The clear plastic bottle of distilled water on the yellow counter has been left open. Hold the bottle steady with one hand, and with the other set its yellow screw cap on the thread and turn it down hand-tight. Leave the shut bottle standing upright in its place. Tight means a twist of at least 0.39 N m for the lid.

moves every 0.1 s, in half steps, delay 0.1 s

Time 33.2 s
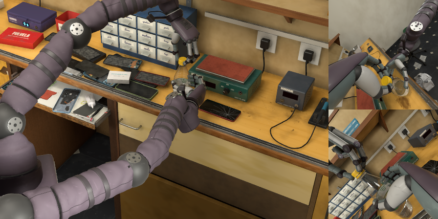C537 R518784675455512588589500546053t516507640i522575641m505576641r488576636l472571621e477763533 L518760675500600500422500562021t520478639i524443640m505442640r491463558l477464552e428713637

hold
hold
Rt499525496i499486498m500493499r500497500 L497498495500504500500t489479494i499508497m500512494
Rt499510499i499494499m500497499r500499500 Lt495491498i499503499m501505498
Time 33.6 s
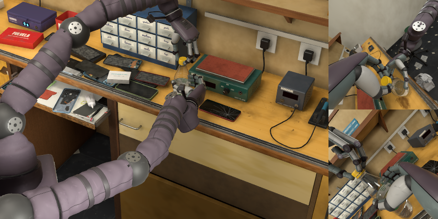C537 R518784675455512588589500545053t516507640i521576641m504576640r488576636l472572621e477763533 L518760675500600500422500562020t519478639i524444640m505441640r491463558l477464552e428712637

Rt500499500i500501500m500501500r500501500 Lt500501500i500499500m501500500
R496498493t500497500i500503500m500503500r500503500l500503500 L497496495t500503500i500497500m500498500
R501496486500496500500t500496500i500504500m500504500r500505500l500505500 L493482493t499505500i500495500m500496500
R508494474500492500500t499488499i500513500m500512500r500513500l500514500 L487464489t497514500i500483500m500485500r500502504l500502504
